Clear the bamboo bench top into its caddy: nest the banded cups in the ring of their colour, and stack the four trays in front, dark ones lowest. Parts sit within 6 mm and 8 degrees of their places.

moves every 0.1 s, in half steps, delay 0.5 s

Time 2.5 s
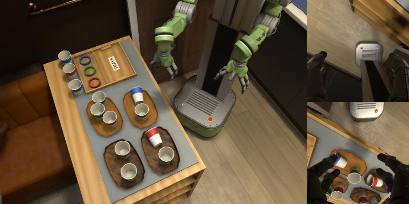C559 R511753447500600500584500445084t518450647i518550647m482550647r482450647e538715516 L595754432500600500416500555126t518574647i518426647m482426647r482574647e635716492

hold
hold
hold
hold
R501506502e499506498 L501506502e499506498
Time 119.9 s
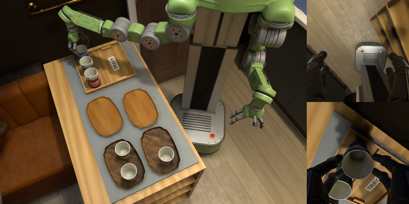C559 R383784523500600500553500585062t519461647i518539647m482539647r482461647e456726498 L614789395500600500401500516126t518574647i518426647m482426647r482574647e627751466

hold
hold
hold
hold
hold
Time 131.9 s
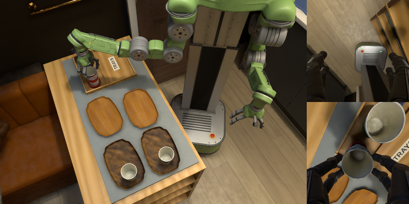C559 R404783477501600500552500585063t519460647i518538647m482538647r482461646e479737475 L614789395500600500401500516126t518574647i518426647m482426647r482574647e627751466

Rt500496500m500506500r500494500
hold
hold
hold
hold
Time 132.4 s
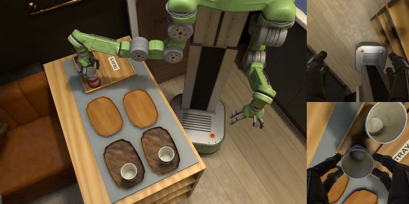C559 R404783477500600500552500585069t519457647i518541647m482541647r482458646e479738475 L614789395500600500401500516126t518574647i518426647m482426647r482574647e627751466

R504478495
R509458483t500498500i500502500m500502500r500498500
R521462453
R536476423
R543490407
R542498403
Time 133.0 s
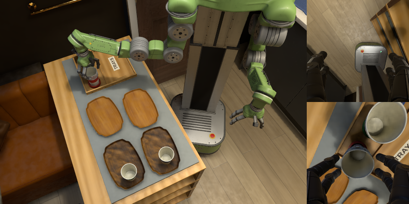C559 R404783477501600500552500585077t519453647i518547647m482547647r482453646e479738475 L614789395500600500401500516126t518574647i518426647m482426647r482574647e627751466

R542502403500500500500
R543504405
R543504405
R543504405
R545506404
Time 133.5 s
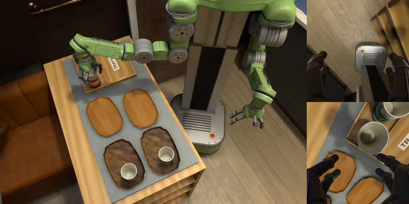C559 R412776459500600500552500585081t519452647i518548647m482548647r482452646e484735469 L615789395500600500401500516126t518574647i518426647m482426647r482574647e627751466

R544506406e517504469
R544504406e513500467
R543504405e512498465
R543504405e508496463
R543504405e507498461
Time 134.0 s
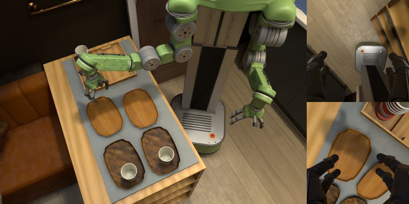C559 R423778432500600501552500585081t519452647i518548647m482548647r482452646e491738460 L614789395500600500401500516126t518574647i518426647m482426647r482574647e627751466

R543504405
R543504407
R543504407
R543504405
R543504405
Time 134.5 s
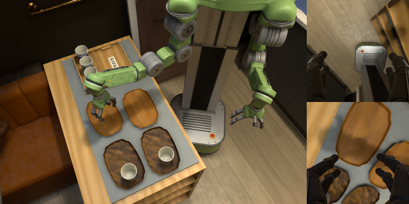C559 R435779406500600501552499585081t519452647i518548647m482548647r482452646e495738450 L614789395500600500401500516126t518574647i518426647m482426647r482574647e627751466

R543504407
R543504405
R543504405
R542504406
R542504406
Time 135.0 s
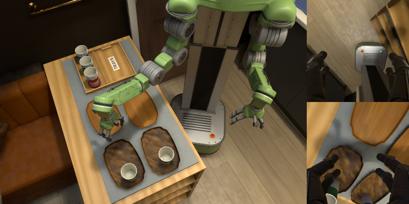C559 R446781380500600501552499585081t519452647i518548647m482548647r482452646e495738437 L614789395500600500401500516126t518574647i518426647m482426647r482574647e627751467

R541502408
R540502411
R532502428
R522500450
R509500476
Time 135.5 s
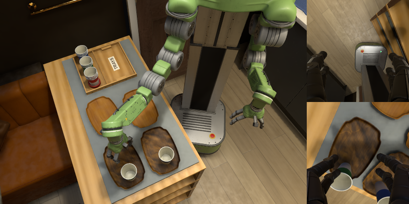C559 R458783353500600501552499585081t519452647i518548647m482548647r482452646e496735420 L614789395500600500401500516126t518574647i518426647m482426647r482574647e627751467

R501498495
hold
hold
hold
hold
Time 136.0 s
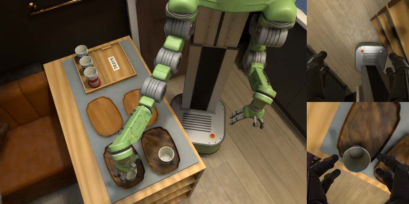C559 R467784334500600501552499585081t519452647i518548647m482548647r482452646e498726404 L615789395500600500401500516126t518574647i518426647m482426647r482574647e627751467

R502512503
R502526503t500503500i500498500m500497500r500503500
R502530503i500497500m500496500r500505500
R501524502
R501512502t500499500i500499500m500499500r500501500
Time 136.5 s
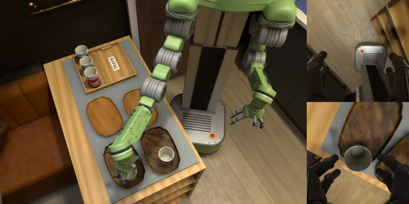C559 R466784333500600500552500585081t519452647i518548647m482548647r482452646e498726404 L614789395500600500401500516126t518574647i518426647m482426647r482574647e627751467

Rt500501500i500497500m500497500r500503500
Rt500500499i500499500m500501500r500499500
R502498503t500501500i500496500m500496500r500505500
Rt500502500m500496500r500505500
Rt500504500i500496500m500495500
